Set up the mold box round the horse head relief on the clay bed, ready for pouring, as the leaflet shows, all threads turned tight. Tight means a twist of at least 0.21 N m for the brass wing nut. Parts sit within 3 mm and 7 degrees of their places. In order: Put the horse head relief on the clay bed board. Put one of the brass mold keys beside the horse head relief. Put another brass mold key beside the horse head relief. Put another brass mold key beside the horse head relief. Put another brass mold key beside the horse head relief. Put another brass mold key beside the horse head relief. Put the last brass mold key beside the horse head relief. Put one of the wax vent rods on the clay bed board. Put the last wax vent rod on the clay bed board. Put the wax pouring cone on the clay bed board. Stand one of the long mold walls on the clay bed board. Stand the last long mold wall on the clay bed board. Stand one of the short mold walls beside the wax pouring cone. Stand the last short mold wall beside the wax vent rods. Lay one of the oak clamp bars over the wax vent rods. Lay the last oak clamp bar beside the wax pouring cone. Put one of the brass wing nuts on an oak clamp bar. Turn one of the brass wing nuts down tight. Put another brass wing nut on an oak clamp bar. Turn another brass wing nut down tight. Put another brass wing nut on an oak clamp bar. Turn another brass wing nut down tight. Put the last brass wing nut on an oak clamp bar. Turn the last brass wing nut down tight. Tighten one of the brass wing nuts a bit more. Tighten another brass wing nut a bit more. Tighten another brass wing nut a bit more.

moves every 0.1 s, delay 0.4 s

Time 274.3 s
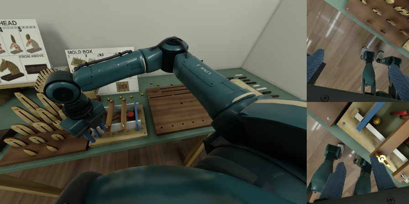C543 R446588299500600499542501591042e514528333 L377537274500600500586500552110e389488200 E469543

R516501505
R518501498
R519500492
R515500487
R508500485
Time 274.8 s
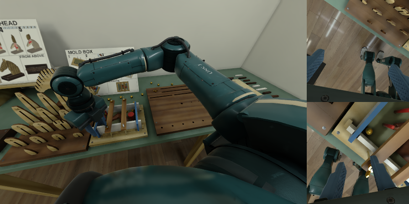C543 R446589305499600499542502591042e517527335 L377537274500600500586500552110e389488200 E469543

R499500485
R493500487
R487500491
R483500497
R482500504
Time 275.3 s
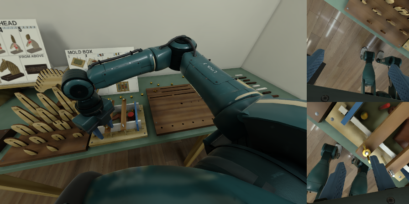C543 R453589302499600499542501591043e521527336 L377537274500600500586500552110e388488200 E469543

R483500509
R487500514
R494500515
R502500514e508497503
R509501512
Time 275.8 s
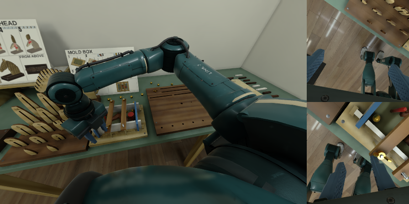C543 R447589299500600499542501591042e514528334 L377537274500600500586500552110e388488200 E469543

R514501508
R518501503
R518500496
R518500489
R512500486
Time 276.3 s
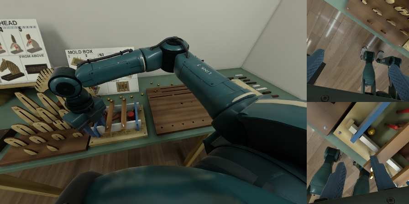C543 R445589305499600498542502591042e516527334 L377537274500600500586500552110e389488200 E469543

R504500485
R496500487
R491500489
R492500493
hold
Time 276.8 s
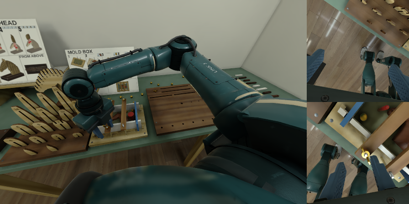C543 R452589303499600499542501591043e521527336 L377537274500600500586500552110e389488200 E469543

R499500500
hold
hold
hold
R492500501
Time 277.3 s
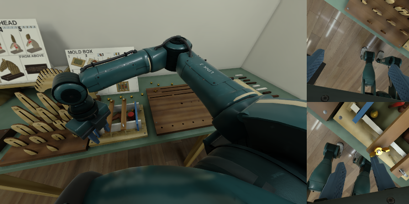C543 R451589298499600499542501591042e517527335 L377537274500600500586500552110e389488200 E469543

R485500502
R483500506
R484500511
R491500514
R498501515
R506501513e510497504
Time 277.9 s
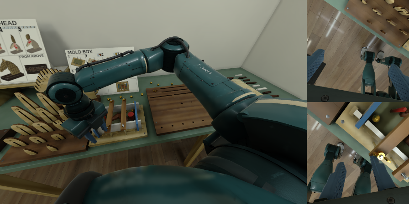C543 R447589299500600499542501591042e515527334 L377537274500600500586500552110e388488200 E469543

R511501511
R516500505
R519500499
R518500492
R515500487
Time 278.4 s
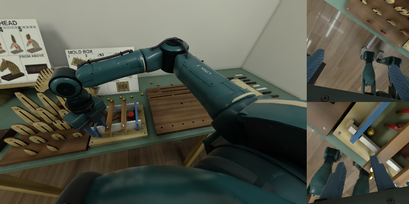C543 R445589304499600499542502591042e515528334 L377537274500600500586500552110e389488200 E469543

R508500485
R500500485
R492500487
R486500490
R483500497
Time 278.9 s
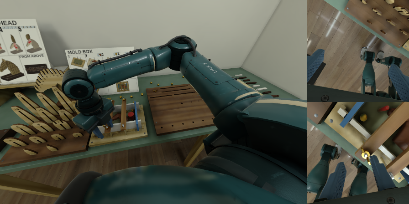C543 R453589302499600499542501591043e521527336 L377537274500600500586500552110e389488200 E469543

R482500503
R483500509
R488500514
R496501515
R503500515
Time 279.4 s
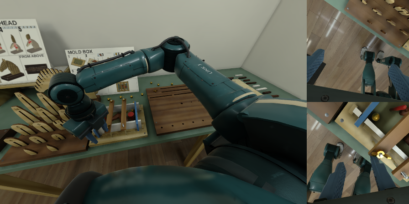C543 R448589298500600499542501591043e515527334 L377537274500600500586500552110e389488200 E469543

R509501512e512497505
R514501509
R518501501
R518500495
R515500489
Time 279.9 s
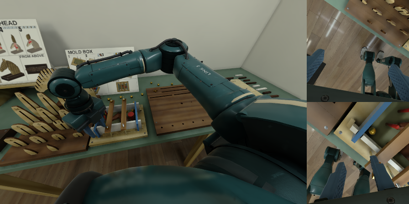C543 R445589304499600498542502591042e514528334 L377537274500600500586500552110e389488200 E469543

R510500487
R504500490
hold
hold
hold
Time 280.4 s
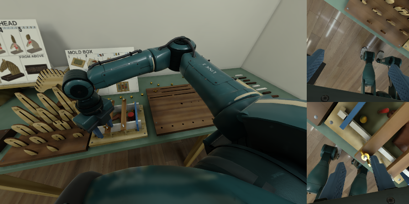C543 R452590303499600499542501591043e521528336 L377538274500600500586500552110e388488200 E469543

R500492498
R501485500499500500509
R506480511499503500500
R513481525500507500500
R522490541500510500500e536494508
R528500550500512500500
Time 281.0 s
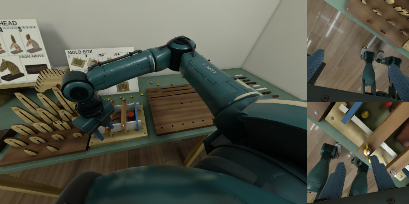C543 R453589301500600499542501591043e521527336 L377538274500600500586500552110e389488200 E469543

R530505555500514500500
R530506555500515500500
R530506556501515499500
R531505556501514499500
R531505556500514499500e527504499
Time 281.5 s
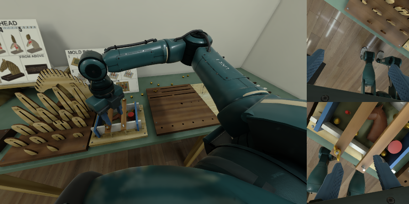C543 R461582317499600499554502584052e534524339 L377538274500600500586500552110e389488200 E469543

R531505556500514500500e524502498
R530505555501514500500
R530505555501514499500
R530506556501514499500
R530505556501514499500
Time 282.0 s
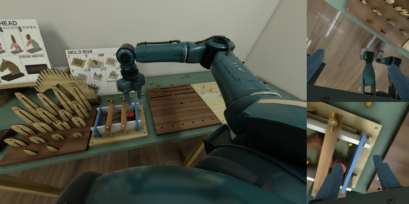C543 R475585343499600499572501569052e553528340 L377538274500600500586500552110e389489200 E469543

R529507555501514500500e498503501
R527509551500513500500
R521517540501510500500
R514525527501507499500
R507528514
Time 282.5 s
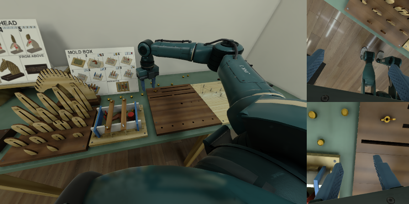C543 R493588376500600500589500546052e559531339 L377537274500600500586500552110e389488200 E469543

R502526506501501500500
R500517501
hold
R500500500500500500500
hold
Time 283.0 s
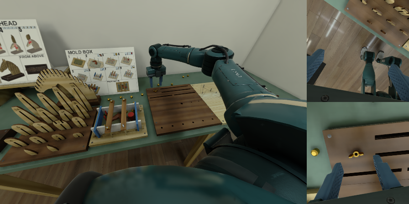C543 R503598394500600500595500531052e555536340 L377538274500600500586500552110e389488200 E469543

hold
R498505499500500500494
R496511497
R497513498
R498512499
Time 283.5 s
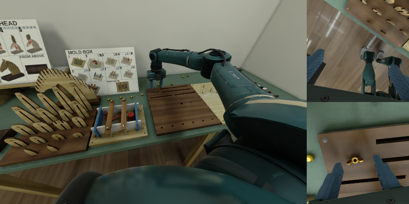C543 R503602395500600500595500531052e555538340 L377538274500600500586500552110e389488200 E469543

R500512500
R500511500
R500506500
hold
hold
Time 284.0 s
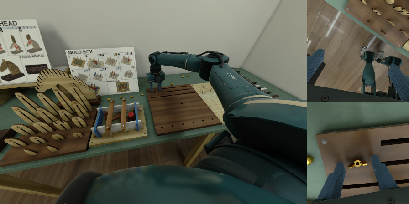C543 R502607394500600500595500531046e554540341 L377538274500600500586500552110e389488200 E469543

R500503499500500500460
R500503499500500500460
R500503499500500499460
R503503501500501499464
R503503501
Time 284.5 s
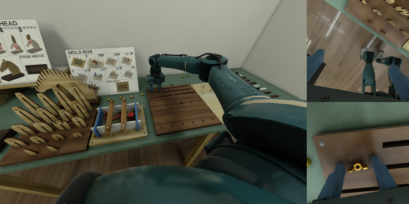C543 R502609394500600500595500531046e554542341 L377538274500600500586500552110e389488200 E469543

hold
hold
hold
R503496501
R503488500500499499500e501491501
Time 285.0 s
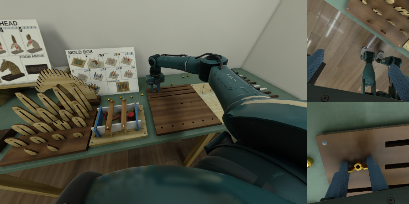C543 R501609394499600500595501530030e554542341 L377538274500600500586500552110e389489200 E469543

R499472495500497500500e504483500
R494460487500493500500
R487464470499483500500
R480475454499474500500
R476486444500469500500
R475490441500467500500e507492498
R474493441499466500500e498494500
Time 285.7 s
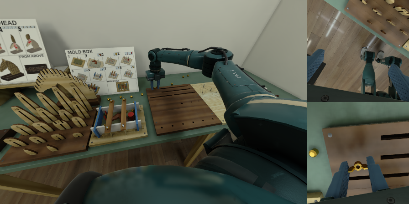C543 R501599391500600500594500535030e556535340 L377537274500600500585500552110e389488200 E469543

R474494440498466500500e492494501
R473494439499466500500
R474493440499466500500
R474494440499466500500
R474494441499466501500
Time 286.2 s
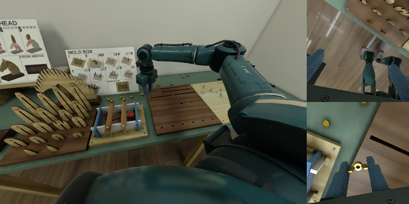C543 R489590364500600501562499578030e561531339 L377537274500600500586500552110e389488200 E469543

R475494442499467500500e469493501
R476494444499468500500e467492500
R480495454499474500500
R485496466499481500500
R492498482499490500500
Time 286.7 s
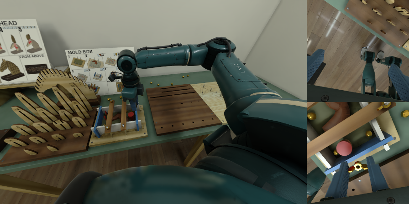C543 R476587332499600500505500600030e551529340 L377537274500600500586500552110e389488200 E469543

hold
hold
hold
hold
R500504501
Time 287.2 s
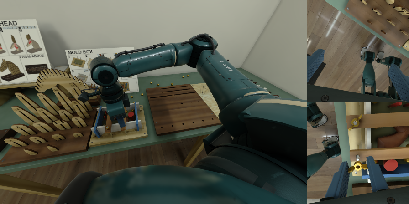C543 R467585311500600499464501593030e537527340 L377538274500600500586500552110e389488200 E469543

R499508501
R499509501
R499508500
R500507500
R500506500
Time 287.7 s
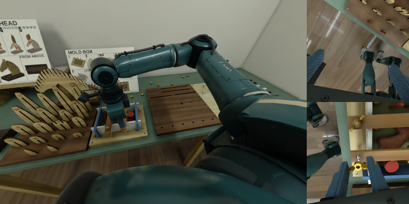C543 R467586311500600499464501593030e537527340 L377538274500600500586500552110e389488200 E469543

hold
hold
R500500500
hold
hold
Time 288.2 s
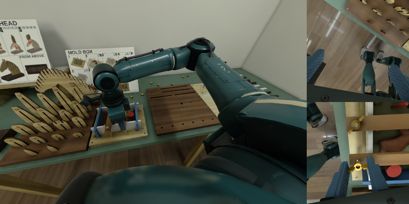C543 R466589311500600499464501593030e537529340 L377538274500600500586500552110e389488200 E469543

R500502500
R500504500
R500505500
R500504500
hold
R500502500
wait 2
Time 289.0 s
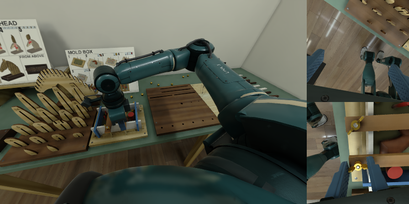C543 R467591311500600499464501593030e537530340 L377538274500600500586500552110e389488200 E469543

R499502500500522500500
R499502500500544500500e501496500
R500502500500553500500
R500502499500550500512
R500502499500533500500
hold
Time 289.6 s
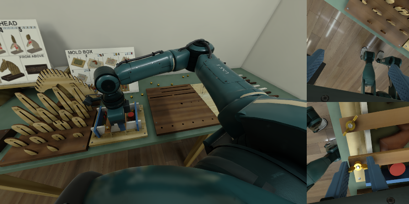C543 R467591311500600499484501599030e537530340 L377538274500600500586500552110e388488200 E469543

hold
R499499501
R496495503
R492491506
R492492513
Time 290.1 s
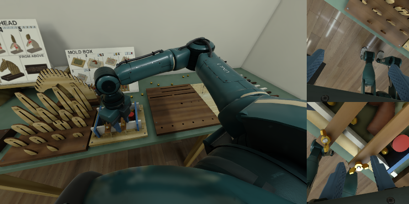C543 R467591311499600499541502591042e537529340 L377537274500600500586500552110e389488200 E469543

R495496519e503496500
R502499520
R508500517
R513501511
R516501504
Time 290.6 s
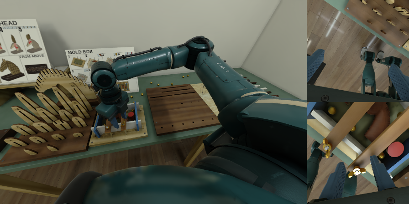C543 R464589315499600499540502592042e536528340 L377537274500600500586500552110e389488200 E469543

R517500497
R517500493
R515500488
R509500485
R501500486
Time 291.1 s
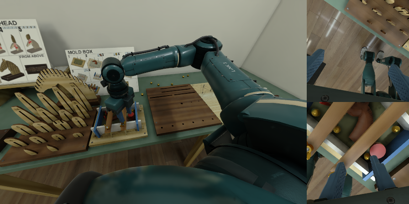C543 R469589321499600499541502591043e542528340 L377537274500600500586500552110e389488200 E469543

R494500487
R488500490
R483500495
R481500502
R481500508
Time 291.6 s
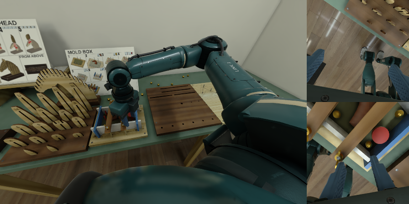C543 R474589315499600499541501591042e546528340 L377537274500600500586500552110e389488200 E469543

R487500512e492498499
R493500514
R500500514
R507501513
R513501509
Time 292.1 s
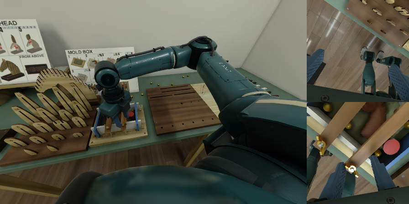C543 R466589315500600498540502592043e538528340 L377538274500600500586500552110e389488200 E469543

R518501503
R519500496
R517500491
R512500487
R506500485500500500500
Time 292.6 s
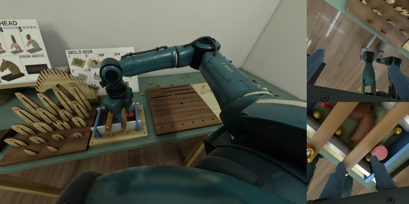C543 R468589321499600498540502591043e541528340 L377538274500600500586500552110e389488200 E469543

R498500486
R492500487
R486500491
R482500498
R481500505e483497498
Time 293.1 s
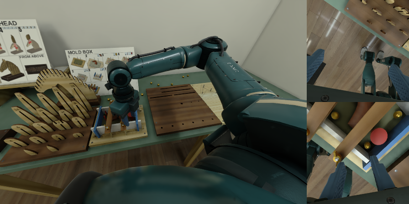C543 R474589316499600499541501591042e546528340 L377538274500600500586500552110e389488200 E469543

R483500510
R489500514
R497500515
R504500513
R509501510
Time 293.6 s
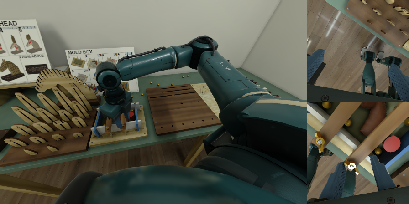C543 R466589315499600499540501591042e539528340 L377538274500600500586500552110e389488200 E469543

R508501506
hold
hold
R501500500
hold
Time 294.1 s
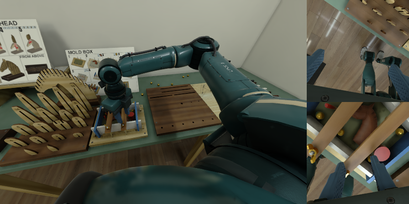C543 R467589321499600498541502591043e540528340 L377538274500600500586500552110e389488200 E469543

hold
R508500500
R515500499
R517500494
R516500489
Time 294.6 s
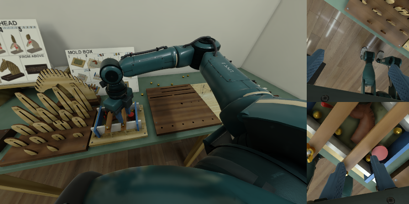C543 R467589321499600499541502591043e541528340 L377538274500600500586500552110e389488200 E469543

R510500485
R502500485
R494500487
R489500489
R483500494
